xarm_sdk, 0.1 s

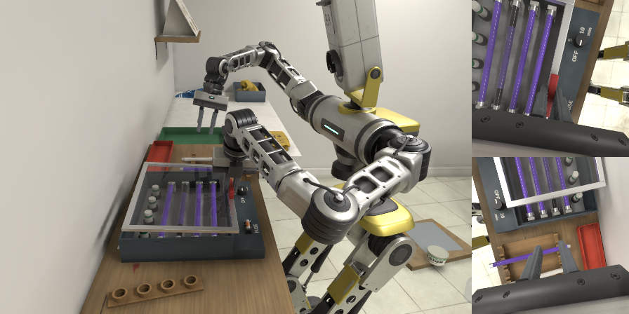R 424 -256 180, 25 23 -94, 95 -21 21, 30. L 417 29 116, 2 -27 -96, -98 20 -7, 12. Base. Camera 647 782 569, -28 -87 -42, -96 29 3
right.set_servo_cartesian([424.5, -256.0, 180.4, 167.6, -16.2, 80.9])
right.set_gripper_position(230)
left.set_servo_cartesian([417.0, 28.6, 116.0, -175.7, -14.9, -102.6])
left.set_gripper_position(90)
base.move(0.0, 0.0, 0.0)

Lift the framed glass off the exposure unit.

right.set_servo_cartesian([424.0, -255.8, 180.5, 167.6, -16.2, 80.9])
left.set_servo_cartesian([414.0, 79.3, 122.9, -171.6, -14.7, -102.1])
left.set_gripper_position(0)
base.move(-0.1, 0.0, 0.0)
